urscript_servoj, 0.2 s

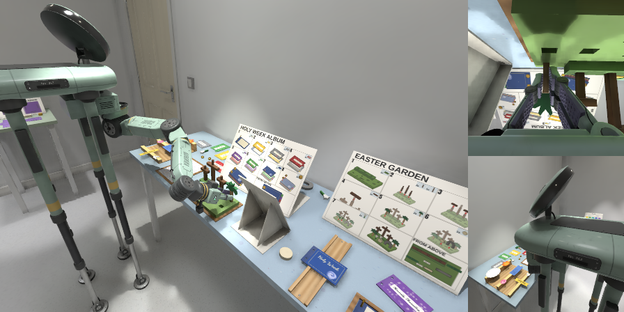R joints 63 97 109 62 -57 -107 -120, 407 -656 859, 83 -2 -55, 1 100 -1, 11. Torso joints 618. Base. Camera -103 -1205 1439, 62 63 -46, 72 -69 2
servoj([1.0973, 1.6920, 1.9033, 1.0830, -0.9926, -1.8619, -2.0948])
rq_move(232)
set_torso([0.618])
set_base([0.000, 0.000, 0.0000])

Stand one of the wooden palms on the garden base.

servoj([1.0975, 1.6886, 1.9039, 1.0826, -0.9904, -1.8604, -2.0968])
rq_move(255)
set_base([0.000, 0.000, -0.0001])
